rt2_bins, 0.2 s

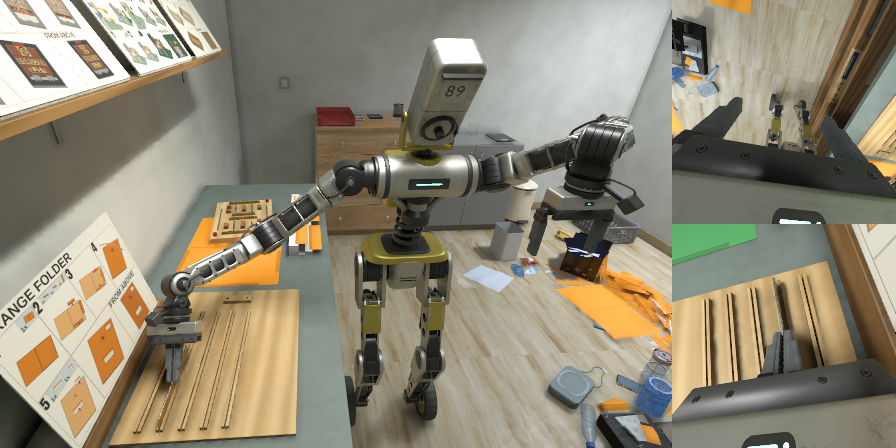R 431 -665 885, 64 -1 -76, -1 -100 0, 3. L 464 155 1226, 0 0 -100, 0 -100 0, 110. Base. Camera 1030 -352 1603, -87 9 -48, 9 100 2

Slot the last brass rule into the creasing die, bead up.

0 128 128 152 128 128 128 255 128 128 128 128 128 128 0 128 128 128
